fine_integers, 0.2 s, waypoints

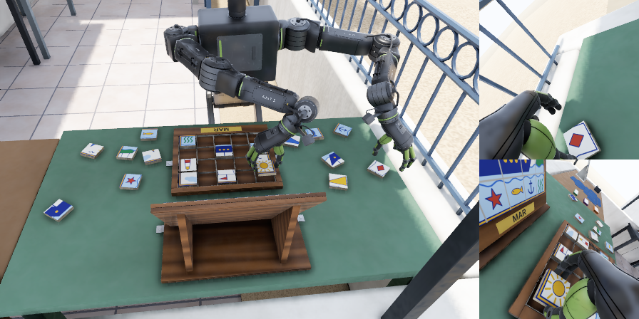R 518 -12 54, 2 1 -100, 0 -100 -1, 51, tips 15 13 124, 24 79 125, 6 79 125, -10 43 56, -22 42 51. L 521 395 50, -1 0 -100, -74 -67 0, 79, tips 15 0 124, 23 -94 125, 6 -94 125, -10 -41 66, -21 -39 60. Base. Camera 1236 -197 793, -71 10 -70, 11 99 3
51841,-1165,5432,-31342,-58,-241,5107,1469,1266,12438,2413,7869,12536,631,7877,12526,-974,4272,5584,-2192,4186,5105,52148,39532,5015,28686,-12787,-132,7921,1502,31,12443,2341,-9383,12538,619,-9397,12532,-956,-4059,6568,-2147,-3909,5966,0,0,0

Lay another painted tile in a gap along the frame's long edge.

51611,-814,5563,-31386,-127,-266,3591,1611,2965,12233,2351,7071,12435,582,7165,12411,-982,4290,5554,-2129,4105,5170,51978,40050,4896,28683,-12729,-51,7940,1505,43,12441,2339,-9401,12536,616,-9415,12532,-968,-3984,6525,-2086,-3919,5919,13,-40,0
